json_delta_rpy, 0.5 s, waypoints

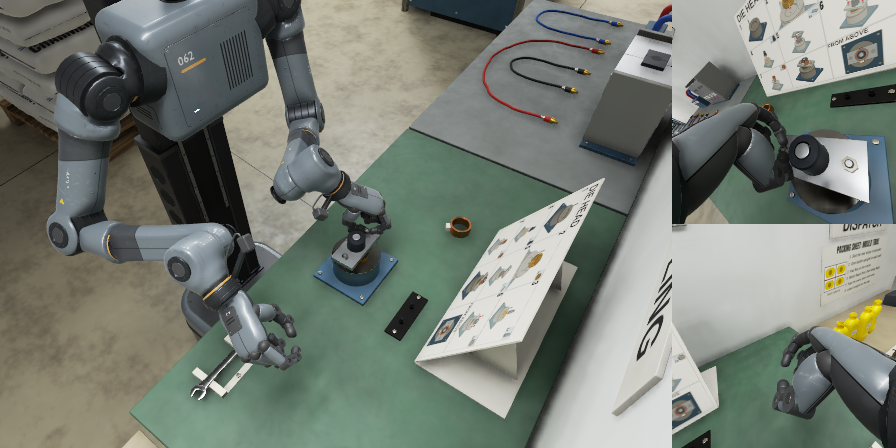R 570 -285 182, 51 50 -70, 71 -70 1, 9, tips 17 28 108, 26 64 109, 6 44 75, -13 40 66. L 473 46 95, 1 2 -100, -71 -71 -2, 0, tips 17 -35 107, 25 -59 108, 6 -44 74, -13 -40 66. Base. Camera 871 -518 918, -43 49 -76, 78 63 -3

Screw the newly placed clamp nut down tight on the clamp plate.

{"right": {"position": {"x": 0.4, "y": 2.4, "z": 1.1}, "rotation": {"roll": -0.2, "pitch": 0.0, "yaw": 0.0}, "grip": 0.09, "thumb": {"thumb_x": 0.1, "thumb_y": 0.2, "thumb_z": -0.1}, "index": {"index_x": -0.4, "index_y": 0.1, "index_z": -0.1}, "middle": {"middle_x": 0.0, "middle_y": 0.6, "middle_z": -0.4}, "ring": {"ring_x": 0.0, "ring_y": 0.0, "ring_z": 0.1}}, "left": {"position": {"x": 3.1, "y": 2.5, "z": -2.0}, "rotation": {"roll": -0.4, "pitch": 1.3, "yaw": -55.8}, "thumb": {"thumb_x": 2.3, "thumb_y": -12.6, "thumb_z": -6.4}, "index": {"index_x": -1.1, "index_y": 11.9, "index_z": -7.2}, "middle": {"middle_x": 0.0, "middle_y": -0.1, "middle_z": -4.9}, "ring": {"ring_x": -0.1, "ring_y": -0.4, "ring_z": -3.6}}}
